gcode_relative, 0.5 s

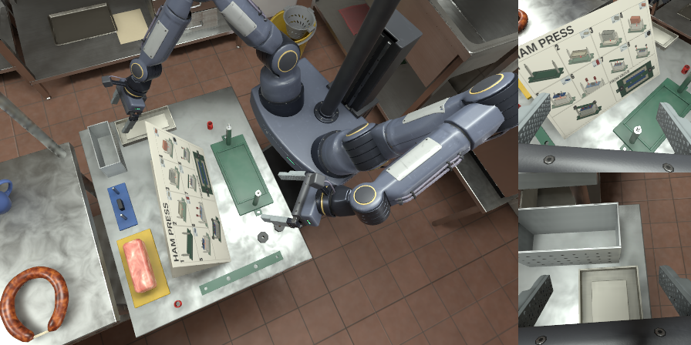R 551 -400 126, 57 -13 -81, -22 -98 0, 110. L 384 167 366, 44 -65 -62, -87 -49 -11, 110. Base. Camera 614 276 1102, -30 -23 -93, -78 62 10

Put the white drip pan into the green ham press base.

T1 G91 G1 X-52.6 Y11.0 Z-9.9 A-1.1 B-4.0 C-0.8 S110.0
T2 G91 G1 X-0.1 Y-0.4 Z0.1
